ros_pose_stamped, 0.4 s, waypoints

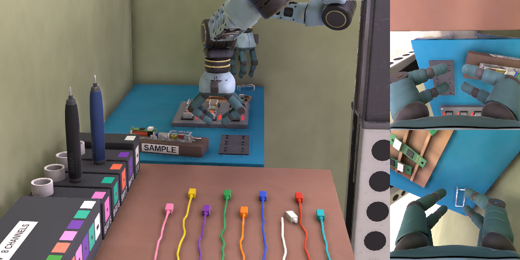R 252 -431 68, 0 1 -100, 46 -89 -1, 31, tips 18 -23 131, 19 24 131, -19 23 131, -19 -23 131. L 301 206 75, 0 0 -100, 100 -3 0, 20, tips 18 18 109, 19 -19 109, -19 -18 109, -19 18 109. Base. Camera 223 1682 526, 8 -95 -30, -100 -9 0
right_pose: {position: {x: 0.2520, y: -0.4311, z: 0.0676}, orientation: {x: -0.971, y: -0.238, z: -0.002, w: 0.004}}
right_gripper: {position: 0.0308}
right_thumb: {thumb_x: 0.0184, thumb_y: -0.0227, thumb_z: 0.1309}
right_index: {index_x: 0.0186, index_y: 0.0243, index_z: 0.1311}
right_middle: {middle_x: -0.0186, middle_y: 0.0232, middle_z: 0.1309}
right_ring: {ring_x: -0.0186, ring_y: -0.0232, ring_z: 0.1310}
left_pose: {position: {x: 0.3010, y: 0.2064, z: 0.0746}, orientation: {x: 0.718, y: 0.696, z: -0.002, w: 0.000}}
left_gripper: {position: 0.0205}
left_thumb: {thumb_x: 0.0185, thumb_y: 0.0181, thumb_z: 0.1088}
left_index: {index_x: 0.0186, index_y: -0.0186, index_z: 0.1093}
left_middle: {middle_x: -0.0186, middle_y: -0.0178, middle_z: 0.1090}
left_ring: {ring_x: -0.0186, ring_y: 0.0181, ring_z: 0.1091}
base: {forward: 0.0000, left: 0.0000, turn_left: 0.000}

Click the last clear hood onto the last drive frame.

right_pose: {position: {x: 0.2405, y: -0.4525, z: 0.0493}, orientation: {x: -0.982, y: -0.191, z: 0.000, w: 0.000}}
right_gripper: {position: 0.0304}
right_thumb: {thumb_x: 0.0184, thumb_y: -0.0232, thumb_z: 0.1314}
right_index: {index_x: 0.0186, index_y: 0.0235, index_z: 0.1315}
right_middle: {middle_x: -0.0186, middle_y: 0.0233, middle_z: 0.1313}
right_ring: {ring_x: -0.0186, ring_y: -0.0239, ring_z: 0.1314}
left_pose: {position: {x: 0.3014, y: 0.2065, z: 0.0744}, orientation: {x: 0.718, y: 0.696, z: -0.002, w: 0.000}}
left_gripper: {position: 0.0202}
left_thumb: {thumb_x: 0.0185, thumb_y: 0.0187, thumb_z: 0.1089}
left_index: {index_x: 0.0186, index_y: -0.0184, index_z: 0.1092}
left_middle: {middle_x: -0.0186, middle_y: -0.0175, middle_z: 0.1092}
left_ring: {ring_x: -0.0186, ring_y: 0.0177, ring_z: 0.1089}
